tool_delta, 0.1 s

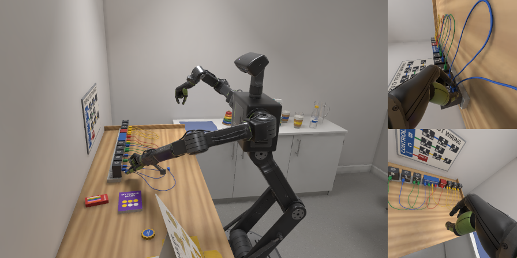R -68 451 1692, -4 100 -4, -91 -2 42, 7, tips 15 31 125, 15 63 125, 7 44 74, -10 40 66, -21 39 59. L -321 728 1291, -76 65 -3, 5 1 -100, 2, tips 14 -34 124, 16 -58 126, 7 -45 63, -10 -43 56, -22 -42 51. Base. Camera 781, 1 35 94, 100 -3 0

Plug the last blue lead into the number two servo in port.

R500500500500500500499t500500500i500501500m500500499r500500500l500500499 L498500505500500500498t502488496i502512495m500500500r500500500l501501501 B500500500
